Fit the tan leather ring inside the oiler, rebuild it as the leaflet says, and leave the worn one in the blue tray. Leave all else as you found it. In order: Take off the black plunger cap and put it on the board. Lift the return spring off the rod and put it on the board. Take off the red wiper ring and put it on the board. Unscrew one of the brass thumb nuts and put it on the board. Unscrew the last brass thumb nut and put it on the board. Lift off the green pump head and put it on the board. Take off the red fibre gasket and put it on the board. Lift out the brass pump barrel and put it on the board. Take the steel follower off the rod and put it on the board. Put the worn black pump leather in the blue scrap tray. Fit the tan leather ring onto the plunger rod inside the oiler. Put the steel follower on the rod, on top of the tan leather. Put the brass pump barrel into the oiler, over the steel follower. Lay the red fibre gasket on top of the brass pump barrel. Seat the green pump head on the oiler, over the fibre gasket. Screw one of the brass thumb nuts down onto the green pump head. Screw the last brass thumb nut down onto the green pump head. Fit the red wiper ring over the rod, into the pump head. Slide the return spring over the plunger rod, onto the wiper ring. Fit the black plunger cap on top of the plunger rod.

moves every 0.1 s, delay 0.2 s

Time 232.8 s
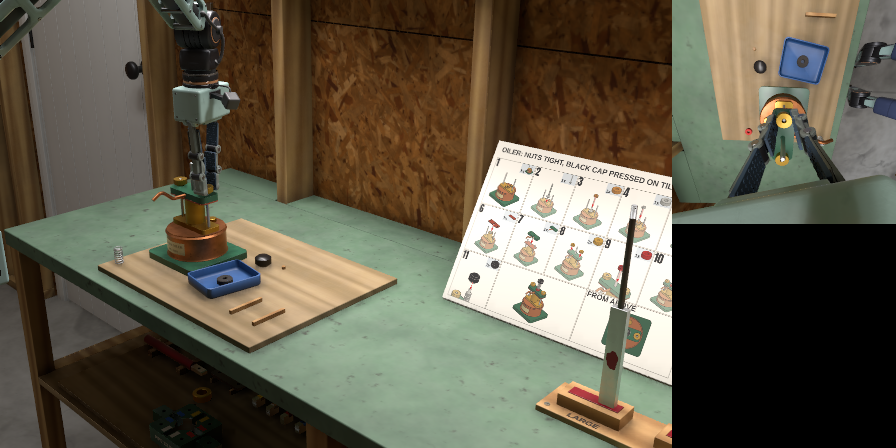C521 R442618615500600501447501415025e421503543

R499504501499553501500
R499504501499554501500
R499504501499555501500
R499504501499553500500
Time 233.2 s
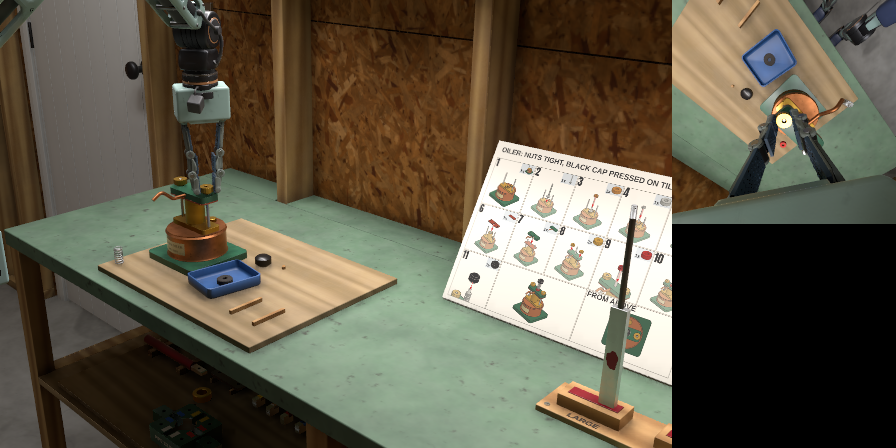C521 R442618615500600501402500479025e415500546

R499504501499553501500
R500504501499554501500
R500504501499555500500
R500504501499555500500
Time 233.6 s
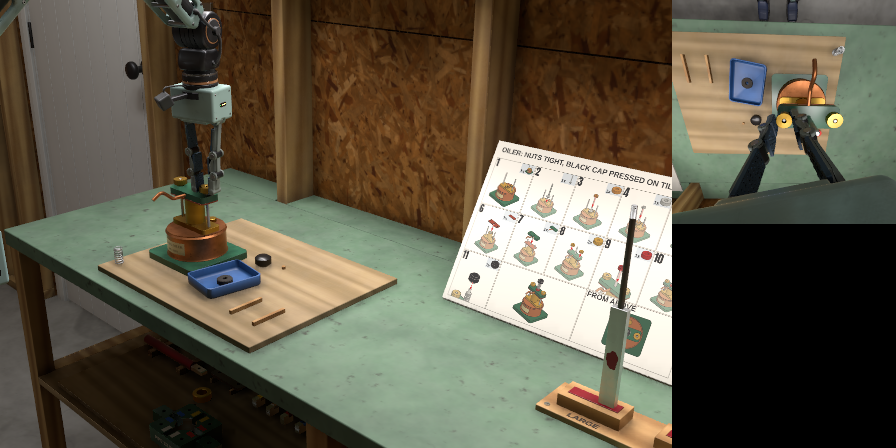C521 R442617615500600501416500555025e409498551

R500505501499554500500
R500505501499554500500
R500505501499554500500e490501510
R500505501499555500500
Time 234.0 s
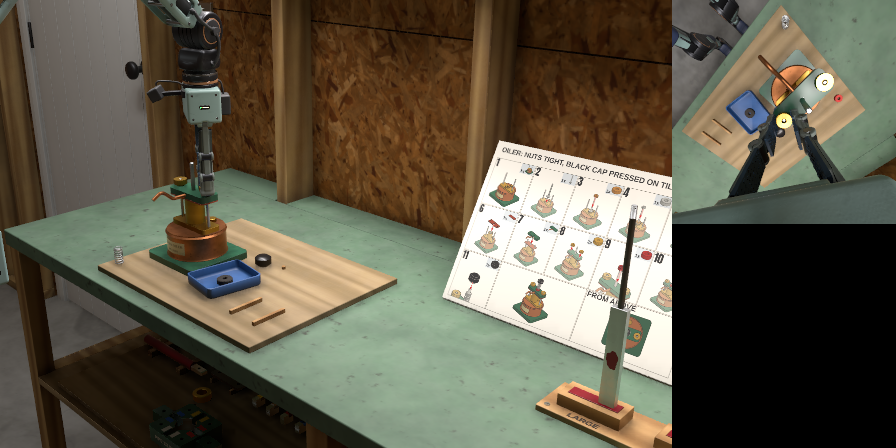C521 R442617615500600501482500598025e403497556

R500505501499555500500
R500505500499555500500
R500505500499554500500
R500505500499554501500
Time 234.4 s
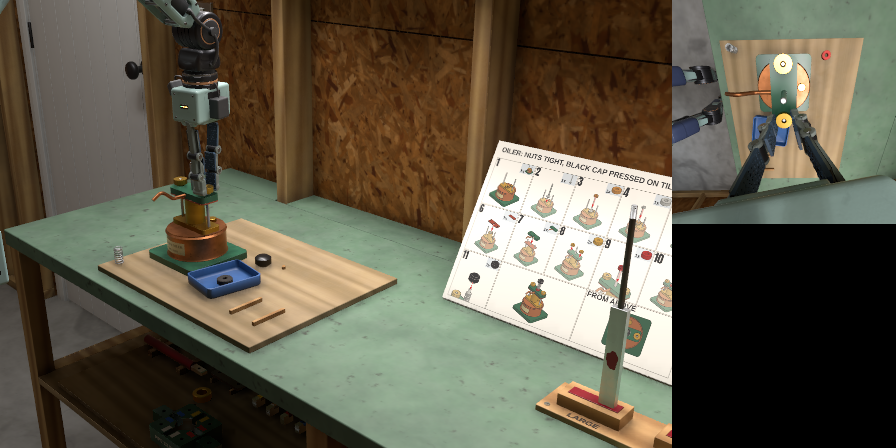C521 R442617616500600501558499581025e398496560

R500505500499554501500
R499505500498554500500
R499505500498555500500
R499505500499551500500
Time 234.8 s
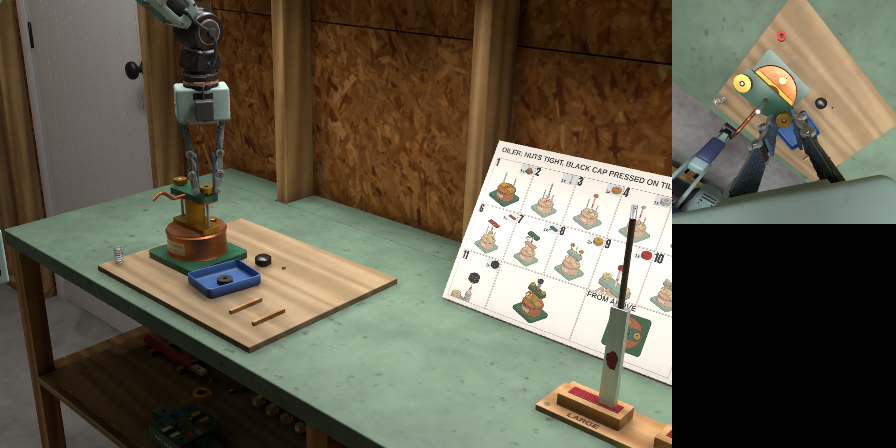C521 R442617616500600501599500515025e392497564

R499505500499532500500
R499505500499512500500
hold
hold
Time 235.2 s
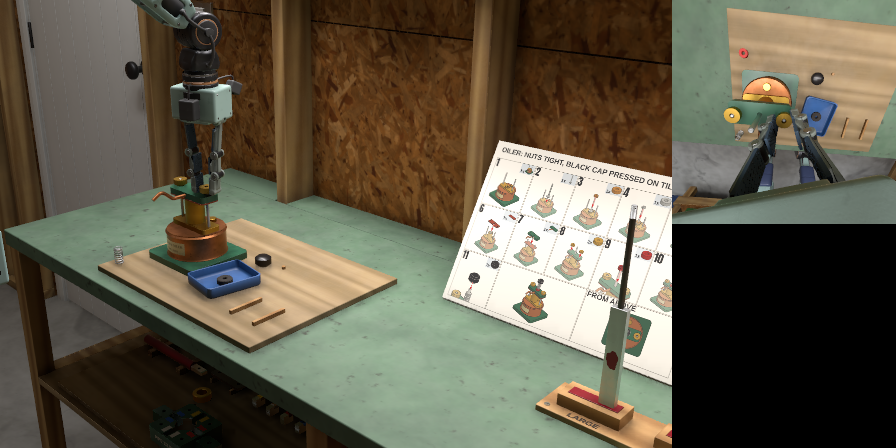C521 R442617616500600501591500459025e387498568

R499505500499500501510
R499505500499500501509
R500504500500500500500
R500500500
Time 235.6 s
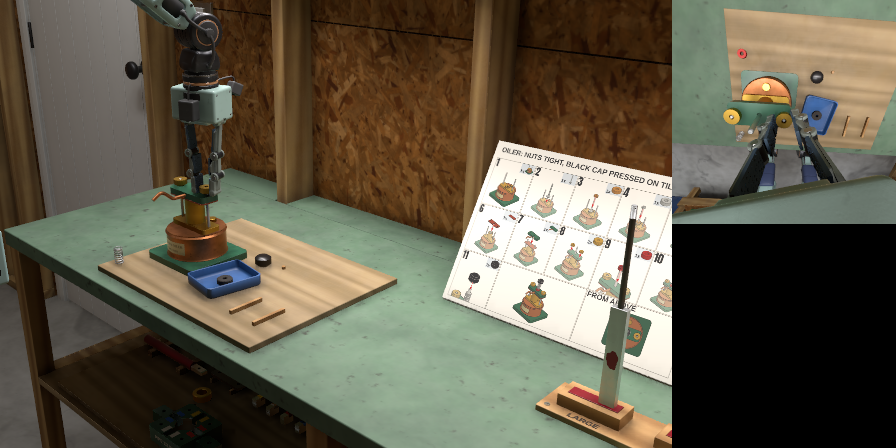C521 R442618616500600500591500458030e387498569

R500499500500498500500
R500492500500489500500
R500484500500477500500
R500483500501462500500
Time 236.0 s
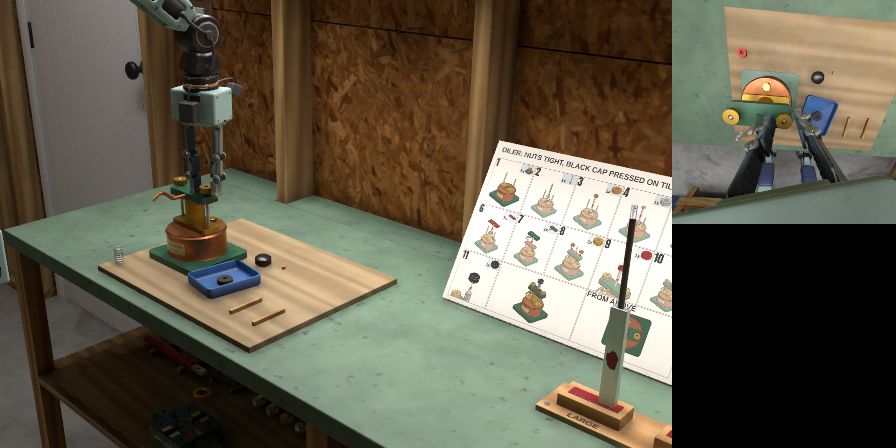C521 R442618616500600500592500460034e387499569

R500488501501450500500e512492485
R500495500500445500500
R500498500500444500500
R500500501501443501500
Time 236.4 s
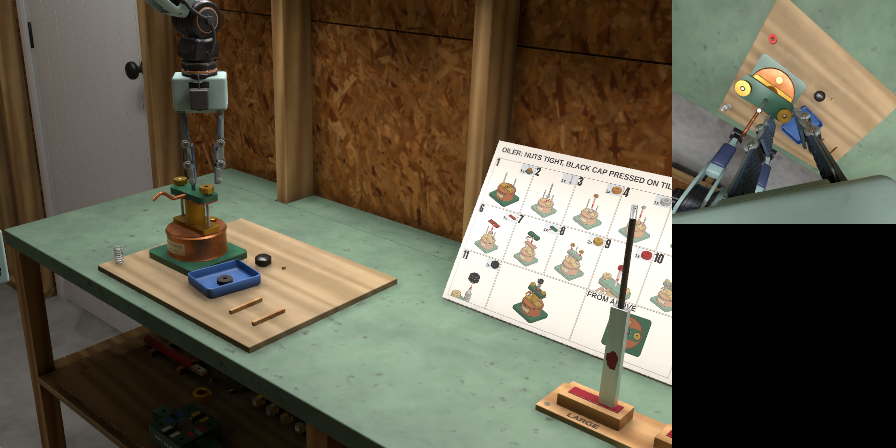C521 R442612616500600500598500520034e390495563

R500500500501444501500
R500500500501443500500
R500499500501443500500
R500499500500443500500
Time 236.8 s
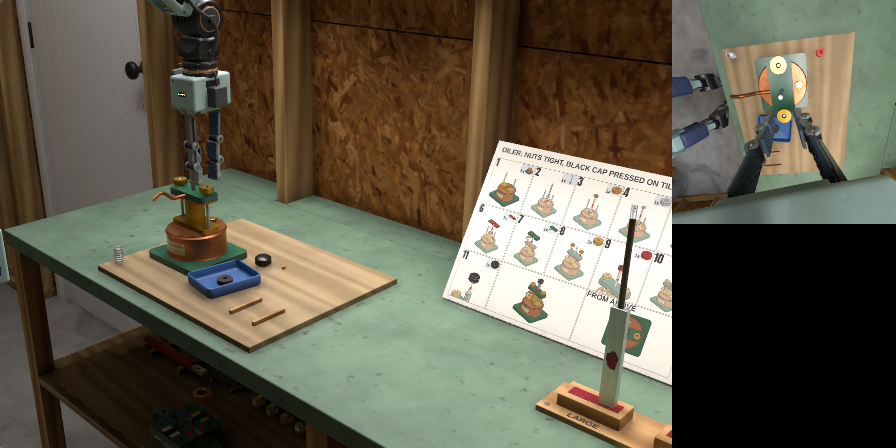C521 R442612616500600500549500587034e395494559

R500500500500444500500
R500500500501442501500
R500500500501443501500
R501500500501443500500
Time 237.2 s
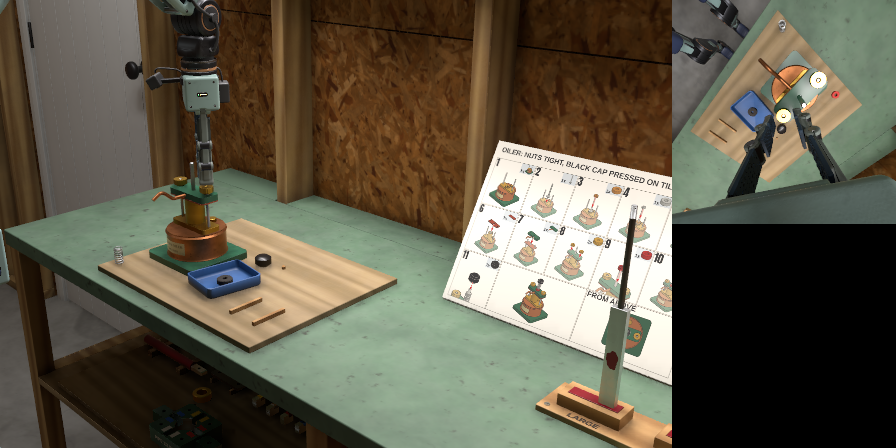C521 R442612616500600500466500594034e400494555

R500500500500443500500e515504489
R500500500500443500500
R500500500501443500500
R500500500501444500500
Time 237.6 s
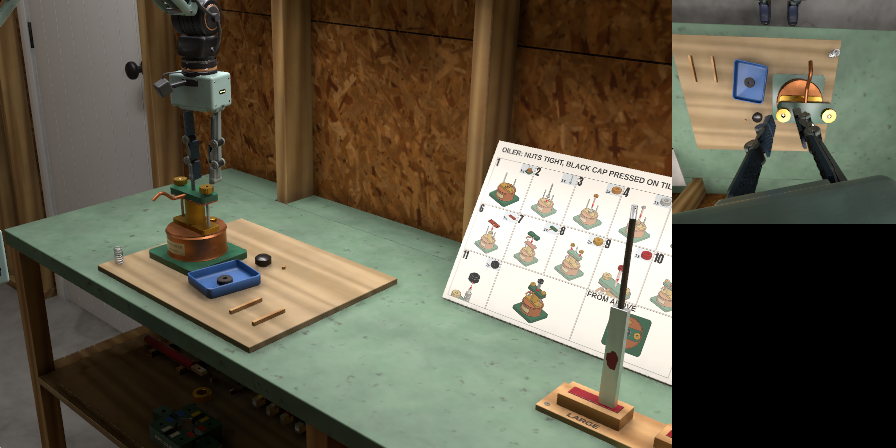C521 R442612616500600500406500535034e406495550

R500500500501444500500
R500500500500444500500
R500500500500443500500
R500500501501443500500
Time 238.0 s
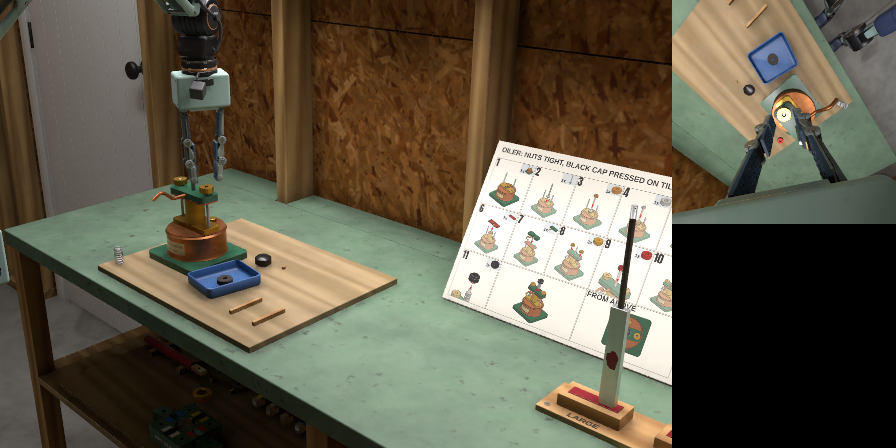C521 R442612616500600500411500454034e412497546

R500500500501444501500
R500500499500443500500
R501499500501443500500e517511489
R500500500501443500500
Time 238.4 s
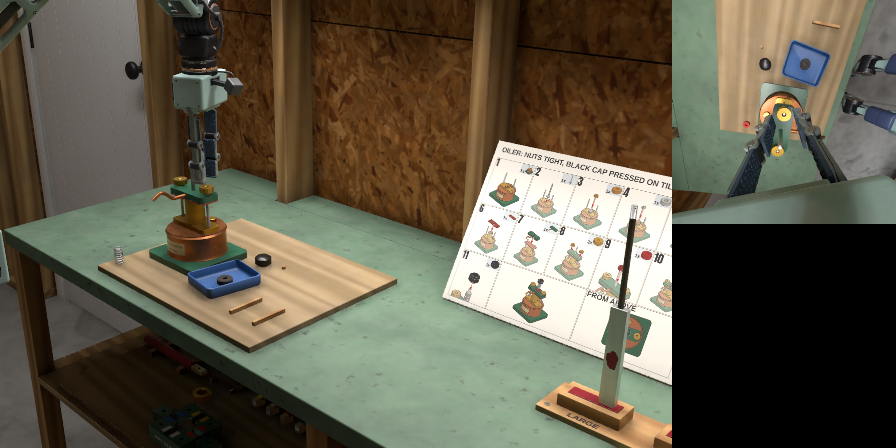C521 R442612616500600500477500403034e418500542

R501501500501442500500
R500505500500443500500
R500510500500446500500
R500515500501457500500
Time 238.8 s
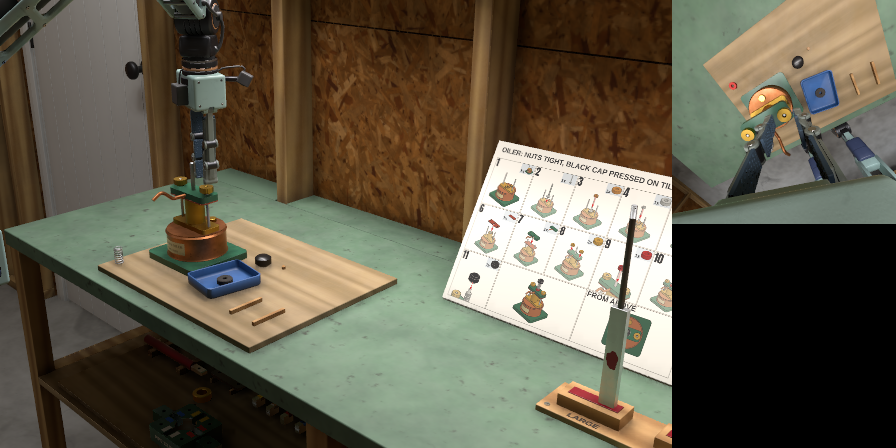C521 R442612616500600500559500419034e425505538

R500515500501470500500
R499510501500484500500
R499503501500495500500
R500500500
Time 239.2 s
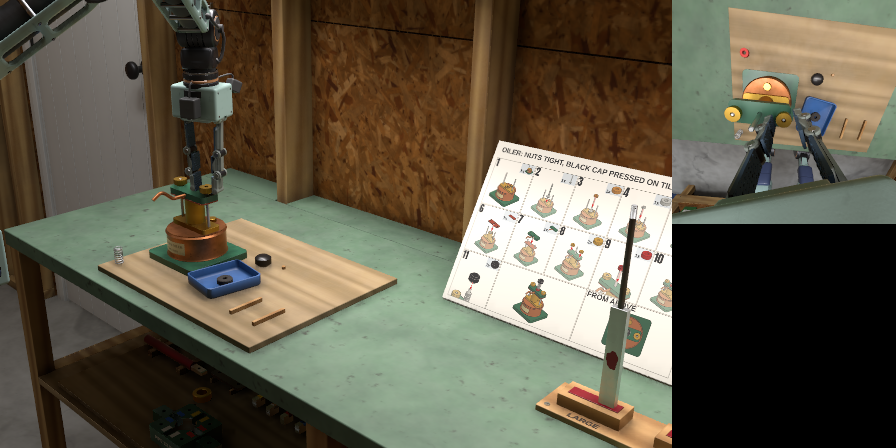C521 R442618616500600500593500464034e430511536

hold
hold
hold
R500500500500500500466
hold
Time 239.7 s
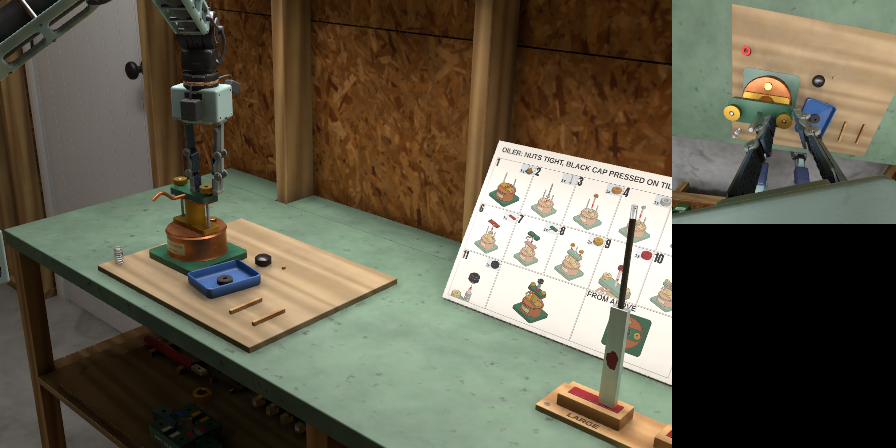C521 R442618616500600500594500465034e431512536

hold
hold
hold
hold
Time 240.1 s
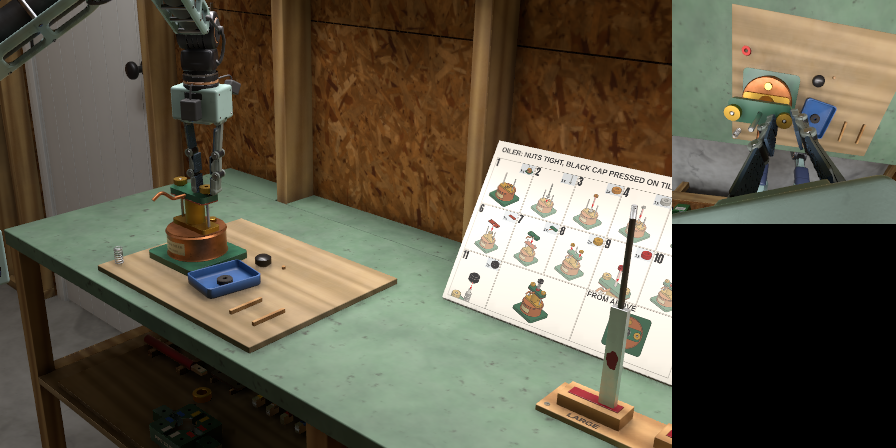C521 R442618616500600500594500465025e431512536

R500500500500512500500
R500500500500533500500e494494504
R499501500499548500500
R499501500499552500500
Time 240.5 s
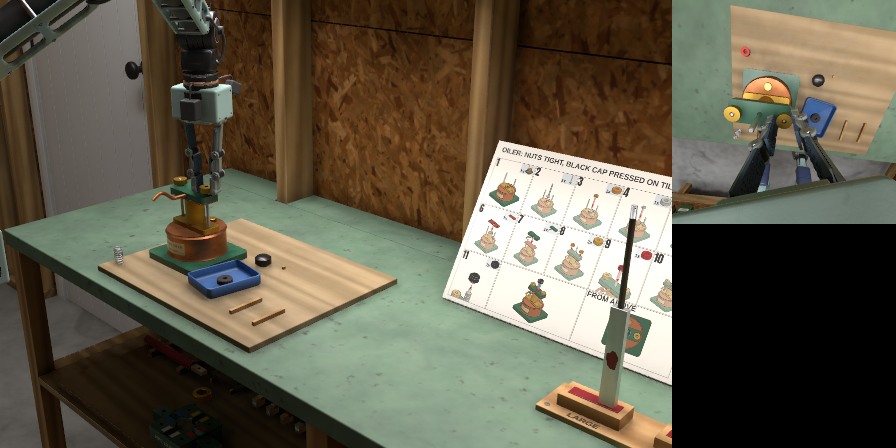C521 R442618616500600500591500459025e430511537

R499501500499554500500
R499501500499553500500
R499501500499553500500
R498501501499553500500
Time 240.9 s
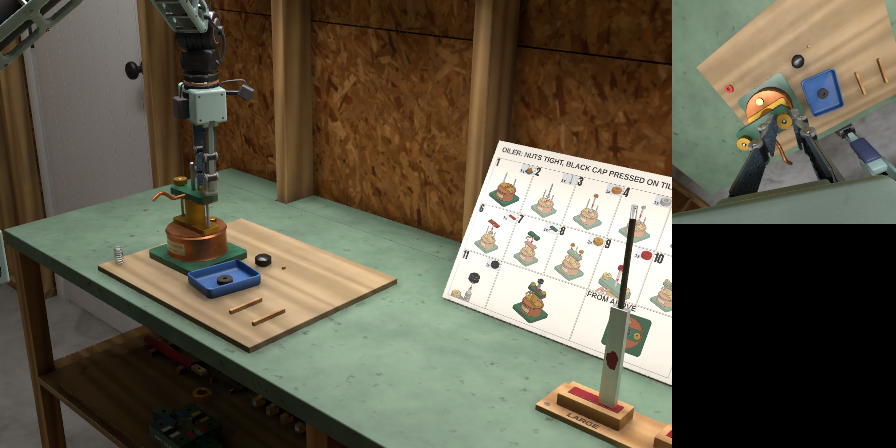C521 R442618615500600500538500407025e425507540

R498501501499554500500
R498501501499554500500e488494510
R498501501499553500500
R498501502499553501500
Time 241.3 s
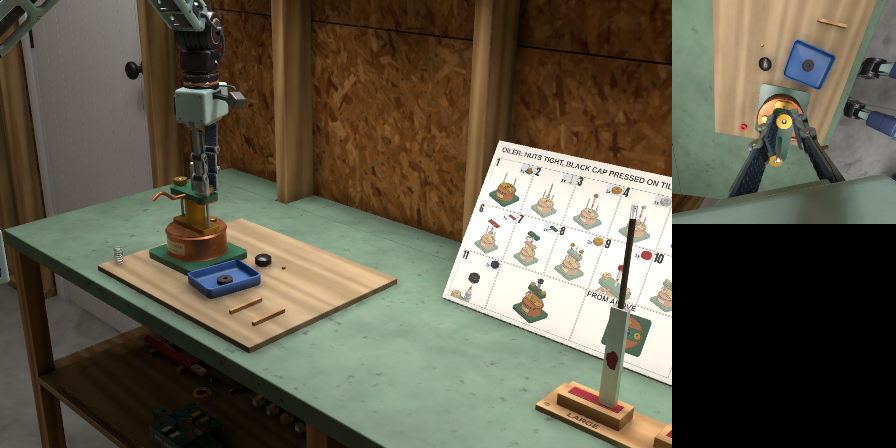C521 R442618615500600500460500408025e419502544

R498501502499553501500
R499502502499554500500
R499502502499553500500
R499502502499553500500
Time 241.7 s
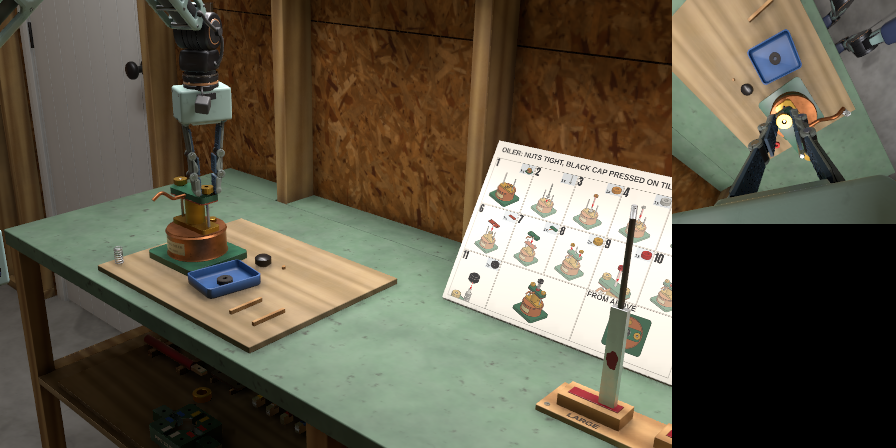C521 R442618615500600500406500466024e413499548

R499502502500553500500
R500502502500553500500
R500502502499552500500
R500502502499552500500
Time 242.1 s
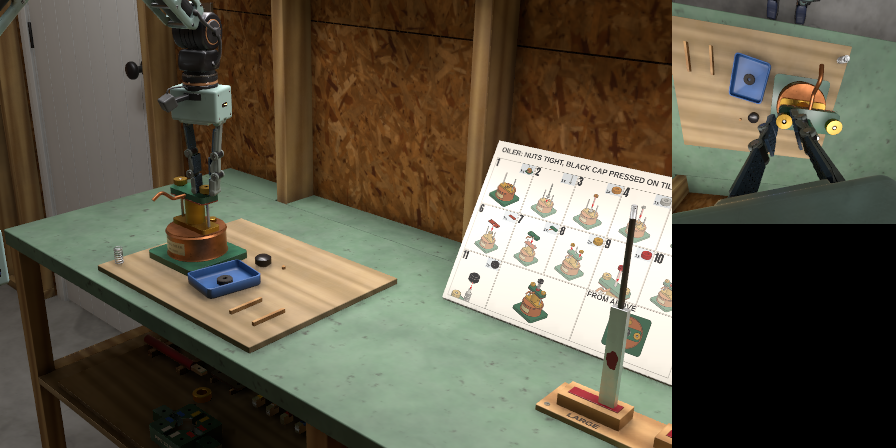C521 R442618615500600500410500544024e407497553

R500502501499553500500
R500502501499554500500
R500502501499554499500e490499509
R500502500499555499500
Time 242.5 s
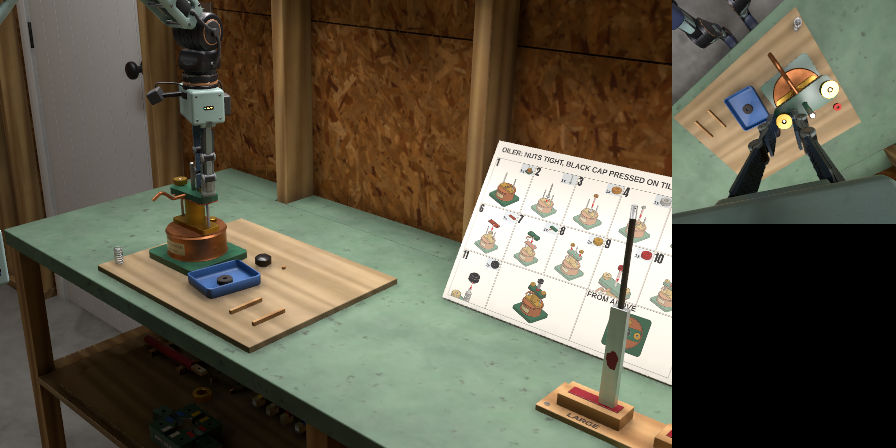C521 R442618615500600500468500595024e402497557

R501502500499555500500
R500502500499554500500
R500502500499553500500
R500502499498553500500
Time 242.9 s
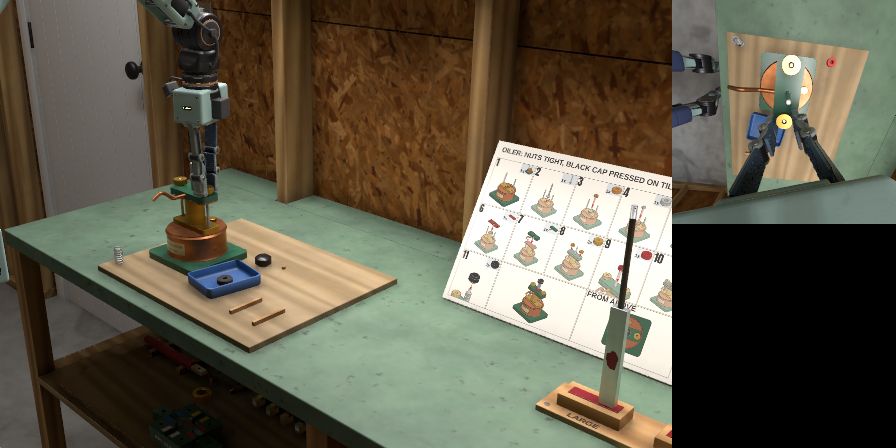C521 R442618616500600501547500588024e397496561

R500502499498554500500
R500502499498554500500
R500503499498554500500
R499503499498554500500
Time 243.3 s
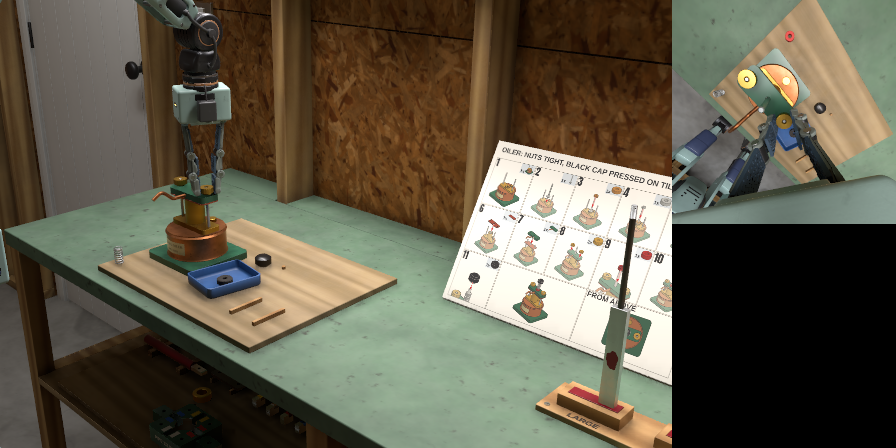C521 R442618616500600501596500528024e391497565

R499503499499541500500
R499502499499520500500
hold
hold
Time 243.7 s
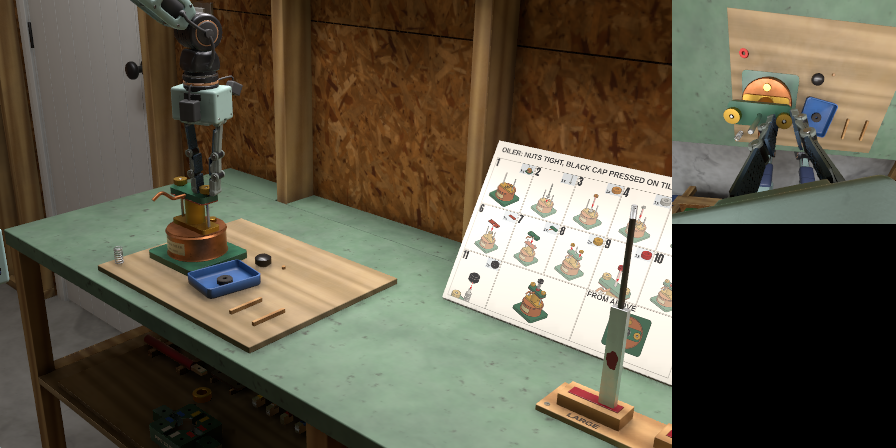C521 R442618616500600501590500456024e386499570

R499502499499499501510
R499502499499499501509
hold
hold
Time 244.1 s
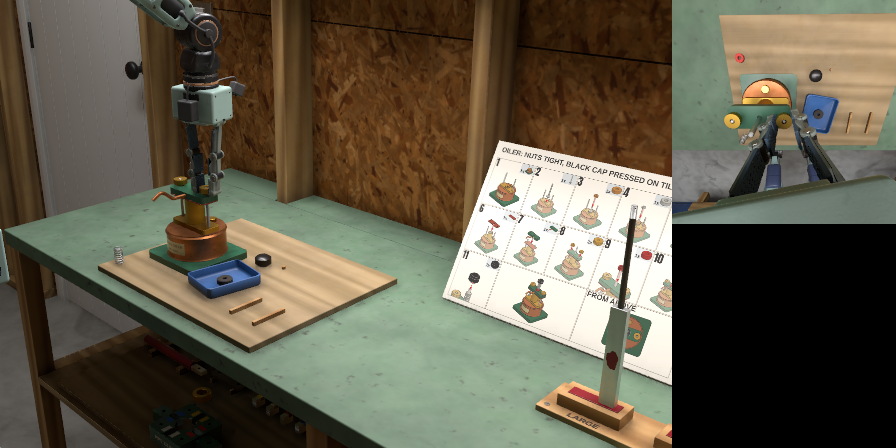C521 R442618616500600500587500451026e386499570

R500499500500498499500
R500492500500489500500
R500485500500477500500
R501484499501462500500
